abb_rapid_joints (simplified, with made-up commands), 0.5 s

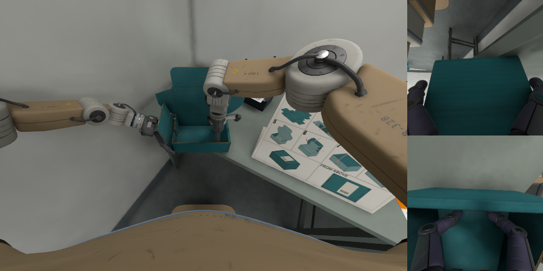R joints 95 -12 -120 58 -67 17 -18, 438 -58 18, 2 -4 -100, -100 0 -2, 46, tips 0 -33 146, 0 29 146. L joints 80 40 -114 81 -14 35 -35, 437 117 41, 1 -84 -55, 100 0 2, 126, tips 0 99 128, 0 -94 134. Torso joints 520. Base. Head 0 55. Camera 91 2 528, 57 0 -82, 0 -100 0
T_ROB_R: MoveAbsJ [95.2,-11.8,-119.9,58.0,-67.2,17.4,-17.8], v10, fine, tool0;
T_ROB_R: g_MoveTo 45.6;
T_ROB_R: Set_thumb [0.0,-32.7,146.0];
T_ROB_R: Set_index [0.0,29.4,145.7];
T_ROB_L: MoveAbsJ [80.1,39.8,-113.7,81.5,-14.0,34.7,-35.1], v10, fine, tool0;
T_ROB_L: g_MoveTo 126.1;
T_ROB_L: Set_thumb [0.0,99.3,127.9];
T_ROB_L: Set_index [0.0,-93.6,133.9];
Set_torso [519.6];
Set_base [0.0,0.0,0.0];
Set_head [-0.1,55.0];

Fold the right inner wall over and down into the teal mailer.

T_ROB_R: MoveAbsJ [94.4,-11.8,-120.0,58.5,-66.4,15.8,-16.9], v10, fine, tool0;
T_ROB_R: g_MoveTo 54.8;
T_ROB_R: Set_thumb [0.0,-33.0,146.2];
T_ROB_R: Set_index [0.0,38.0,149.8];
T_ROB_L: MoveAbsJ [87.2,46.5,-117.2,83.9,-21.0,37.6,-37.3], v150, fine, tool0;
T_ROB_L: Set_thumb [0.0,96.3,130.4];
T_ROB_L: Set_index [0.0,-82.4,140.1];
